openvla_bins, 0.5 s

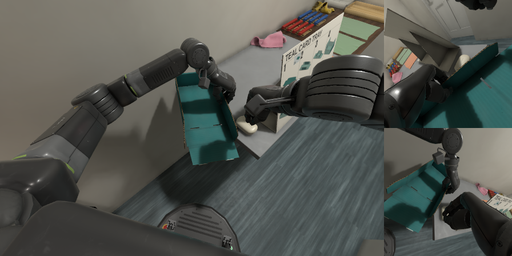R 163 -21 425, 1 56 83, -19 -81 56, 0, tips 14 43 123, 22 52 126, 4 52 125, -13 51 122, -27 53 109. L 115 -100 603, 2 56 83, -100 6 -2, 0, tips 16 -44 122, 21 -56 125, 4 -55 123, -13 -54 122, -27 -54 109. Base. Head 14 52. Camera 1336, -2 -56 -83

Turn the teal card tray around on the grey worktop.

128 128 128 128 128 128 0 128 128 128 128 128 128 128 128 128 128 128 128 128 128 128 130 135 126 129 165 183 0 127 128 129 128 128 128 128 128 128 128 128 128 128 128 128 128 128 128 128 128
